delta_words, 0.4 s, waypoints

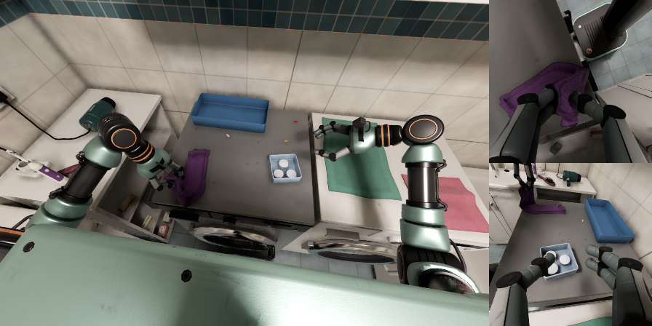R 239 448 364, -79 53 29, 22 -19 96, 46, tips 0 -32 145, 12 30 147, -12 30 147. L -228 529 262, 22 97 -5, -56 8 -83, 0, tips 0 6 142, 12 -7 145, -12 -8 145. Base. Head 9 57. Camera 1482, 0 84 54, 100 0 0

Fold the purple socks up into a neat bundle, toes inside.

R right 0 tipaway 0 open 1t500500499i500501500m500501500 L right 23 down 21 away 54 tipaway 1 ccw 12 tipright 4t500481489i500515492m500517492 B500500500 E499500
